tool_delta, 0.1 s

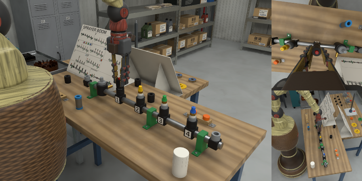R -66 414 964, 0 100 0, -82 0 58, 32. Base. Camera 558, 0 43 90, 100 0 0

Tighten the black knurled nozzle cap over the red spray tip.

R501500499499501504510 B500500500
